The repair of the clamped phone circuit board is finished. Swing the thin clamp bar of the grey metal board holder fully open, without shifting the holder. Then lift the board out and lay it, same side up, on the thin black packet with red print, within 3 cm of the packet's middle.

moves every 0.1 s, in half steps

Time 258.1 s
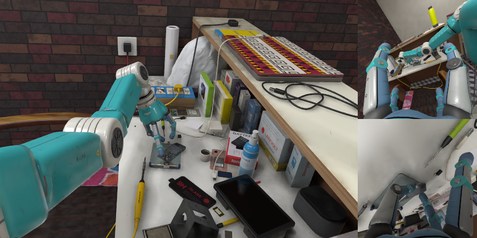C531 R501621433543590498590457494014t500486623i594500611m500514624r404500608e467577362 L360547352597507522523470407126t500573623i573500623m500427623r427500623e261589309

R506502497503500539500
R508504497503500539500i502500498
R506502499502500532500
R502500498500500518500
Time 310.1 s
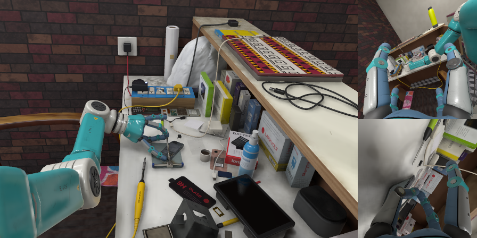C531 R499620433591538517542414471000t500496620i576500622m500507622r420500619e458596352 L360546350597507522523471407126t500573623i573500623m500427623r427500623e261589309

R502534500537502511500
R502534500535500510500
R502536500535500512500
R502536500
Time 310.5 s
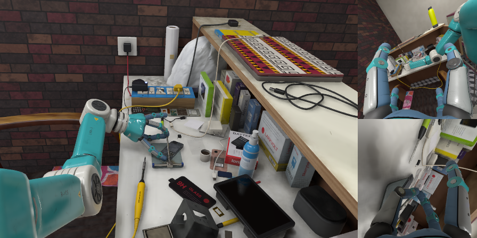C531 R500619432590540520544417467000t500496620i576500622m500506622r419500619e459598350 L360546351597507522523471407126t500573623i573500623m500427623r427500623e261589309

hold
R502540502
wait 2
R502538502531502510500
R502534500533500510500
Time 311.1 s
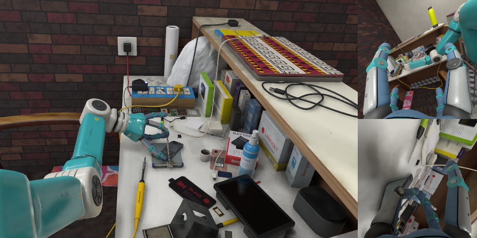C531 R500618432589540521545418466000t500496620i576500622m500506622r419500619e459599350 L360546351597507522523471407126t500573623i573500623m500427623r427500623e261589309

R502532500535500510500
R504532502535500512500
R504530502535498512500
R504530502535500510500
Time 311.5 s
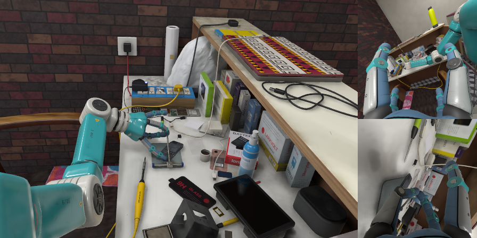C531 R500617432588541526548422461000t500496620i576500622m500506622r418500619e460601347 L360546350597507522523471407126t500573623i573500623m500427623r427500623e261589309

R504530502533500510500
R504530502531500510500
R504530502529500510500
R504530502529500510500
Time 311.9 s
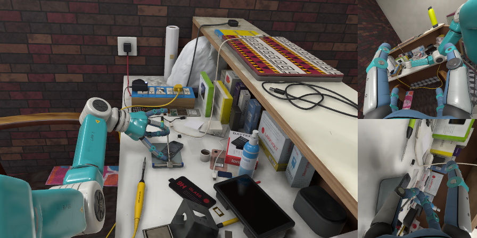C531 R500616431586541529550425457000t500496620i576500622m500506622r418500619e461603345 L360546351597507522523471407126t500573623i573500623m500427623r427500623e261589309

R504528502527500509500
R504528502527500509500
R504526502527500509500
R504526502527498509500
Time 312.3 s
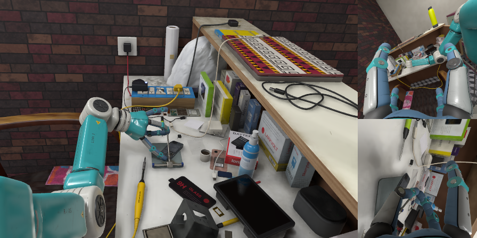C531 R500615431585542532552428455000t500496620i576500622m500506622r418500618e461605344 L360546351597507522523471407126t500573623i573500623m500427623r427500623e261589309

hold
hold
R503530504
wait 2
R503528504t500520485m500469472r506500503
R504526502521502507500t500518486m500471475
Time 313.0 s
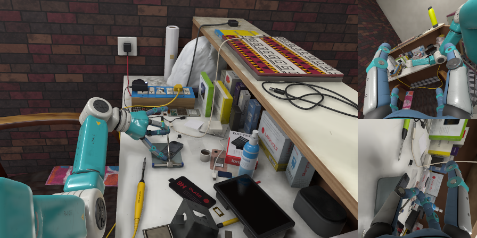C531 R500614431585542533553429454000t500496620i576500622m500506622r418500618e462606343 L360546351597507522523471407126t500573623i573500623m500427623r427500623e261589309

R504524502t500516488m500473478
R504522500522502505500t500515489m500475479r506500503
R504522500522500505500t500515490m500475481
R504520500t500514490m500476481
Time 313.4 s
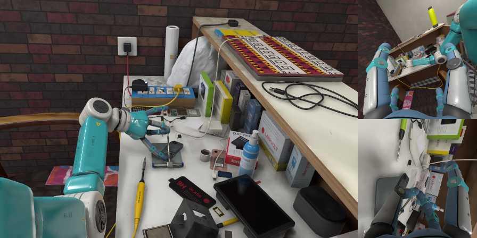C531 R500614430584541534554432451000t500496621i576500622m500506622r419500619e462606342 L360546351597507522523471407126t500573623i573500623m500427623r427500623e261589309

R504520500519502506500m500477482
R504518499t500514491
R504516499518500504500r504500502
R504514499
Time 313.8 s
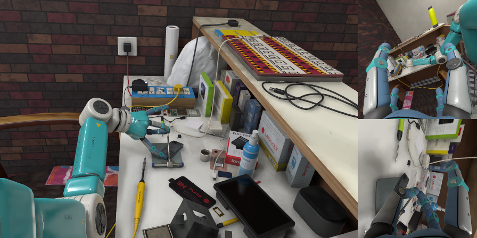C531 R500614430584541536555435448000t500496621i576500622m500506622r424500621e462607341 L360546351597507522523471407126t500573623i573500623m500427623r427500623e261589309

R504512497516500502500m500477483
R504510497
R504508497514500504500
R504506497
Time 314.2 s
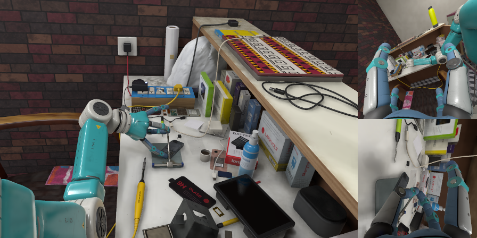C531 R500613430583541538556437445000t500495621i576500622m500506622r426500623e462608340 L360547351597507522523471407126t500573623i573500623m500427623r427500623e261589309

R505506495512502501500
R505504495
hold
hold
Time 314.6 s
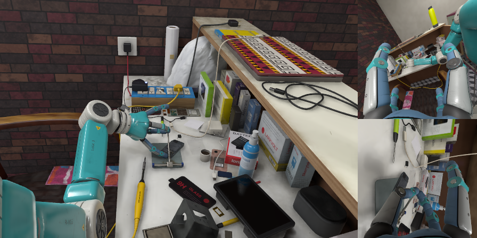C531 R500613430583539539555439443000t500495621i576500622m500506622r427500623e462609339 L360547351597507522523471407126t500573623i573500623m500427623r427500623e261589309

hold
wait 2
R502504496508500503500
R503504494512500503500
R505502495514500502500
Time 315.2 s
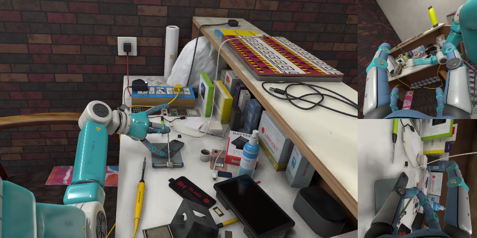C531 R500613429583539540556441442000t500495621i576500622m500506622r427500623e462610338 L360547351597507522523471407126t500573623i573500623m500427623r427500623e261589309

R504502497514500502500
R502502496514500504500
R502502496514500504500
R502502496512500501500
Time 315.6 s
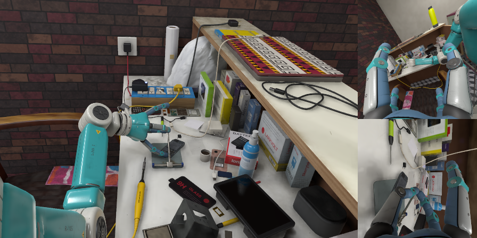C531 R500612429582537543557446438000t500495621i576500622m500506622r429500623e463611336 L360547351597507522523471407126t500573623i573500623m500427623r427500623e261589309

R502502496512500501500
R502502496514500502500
R502500496514500502500
R502500496512500503500
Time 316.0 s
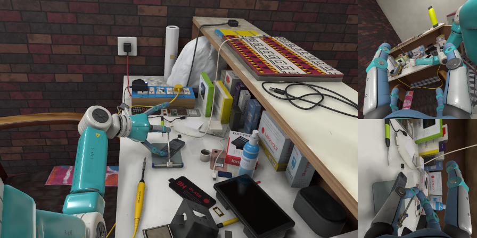C531 R500611428582534546557450435000t500495622i576500622m500506622r429500624e463612334 L360547351597507522523471407126t500573623i573500623m500427623r427500623e261589309

R502500496512500503500
R502498496514500502500
R502498496514500502500
R502498496512500501500
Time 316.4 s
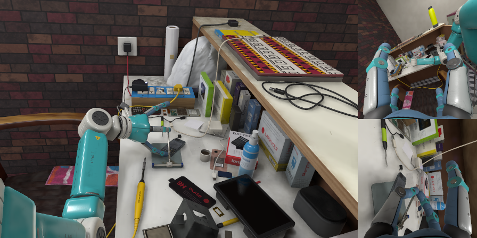C531 R500611428581532549558456432000t500495622i576500622m500506622r429500624e463614332 L360547351597507522523470407126t500573623i573500623m500427623r427500623e261589309

R502498496510500501500
R500498496508500501500
hold
hold
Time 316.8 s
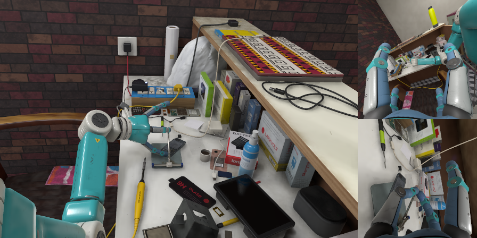C531 R500610427581530550559459430000t500495622i576500622m500506622r429500624e463614331 L360547351597507522523470407126t500573623i573500623m500427623r427500623e261589309

hold
hold
R502498498504500500500
R502496496506500501500
R503496494510500501500
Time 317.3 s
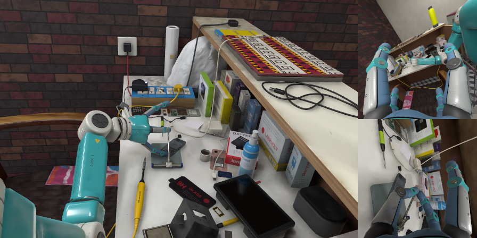C531 R500610427581530551559460430000t500495622i576500622m500506622r429500624e463615331 L360547352597507522523470407126t500573623i573500623m500427623r427500623e261589309

R503494494512502501500
R503492492512502501500
R501490490512500501500e510506487
R501490490514500502500
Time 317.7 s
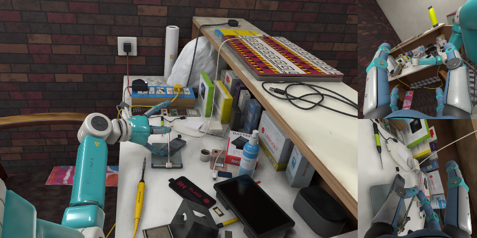C531 R501609426581527553559466427000t500495622i576500622m500506622r428500623e464616329 L360547352597507522523470407126t500573623i573500623m500427623r427500623e261589309

R503490490514500502500
R501490490512500501500
R501490490512500501500
R501490490512500501500
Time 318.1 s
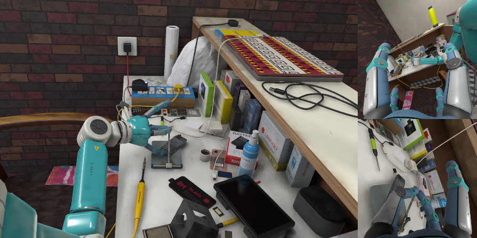C531 R501607424580523555559473424000t500495622i576500622m500506622r428500623e465617326 L360547352597507522523470407126t500573623i573500623m500427623r427500623e261589309

R501490490512500501500
R501492490512500501500
R501492490512500501500
R501494492508502501500
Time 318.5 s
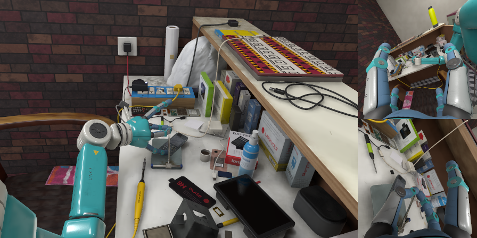C531 R501606422580519557560480422000t500495622i576500622m500506622r428500623e465618323 L360547352597507522523470407126t500573623i573500623m500427623r427500623e261589309

R501494494506502501500
hold
hold
hold
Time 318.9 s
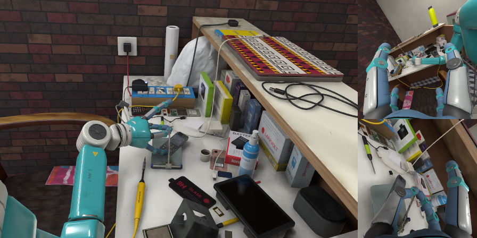C531 R501605421581518557559482421000t500495622i576500622m500506622r428500623e465619323 L360547352597507522523470407126t500573623i573500623m500427623r427500623e261589309

R500498498502500500500t500513491m500480485
R502496496504500500500t500512492m500481487
R502496496504500500500t500511493m500483488
R502496496504500500500t500510493m500484489
